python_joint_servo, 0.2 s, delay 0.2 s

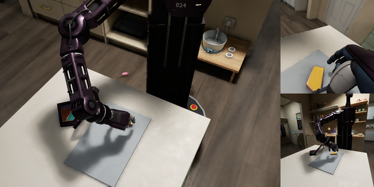R joints 57 53 -84 68 124 -71 -75, 416 -249 49, -37 6 -93, 17 99 0, 43, tips 13 2 105, 12 78 106, 5 37 62, -9 34 56, -18 33 50. Torso joints 729. Base. Camera 957 -199 855, -64 2 -77, 3 100 0
arm.servo_j([0.998, 0.933, -1.472, 1.188, 2.171, -1.241, -1.313])
arm.gripper.move(0.043)
arm.move_thumb(0.013, 0.002, 0.105)
arm.move_index(0.012, 0.078, 0.106)
arm.move_middle(0.005, 0.037, 0.062)
arm.move_ring(-0.009, 0.034, 0.056)
arm.move_little(-0.018, 0.033, 0.050)
torso.move(0.729)
base.move(0.000, 0.000, 0.000)

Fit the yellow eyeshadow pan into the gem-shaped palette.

arm.servo_j([0.969, 0.941, -1.472, 1.224, 2.163, -1.202, -1.307])
arm.gripper.move(0.045)
arm.move_thumb(0.013, 0.000, 0.104)
arm.move_index(0.012, 0.079, 0.105)
arm.move_ring(-0.009, 0.034, 0.055)
arm.move_little(-0.017, 0.033, 0.050)
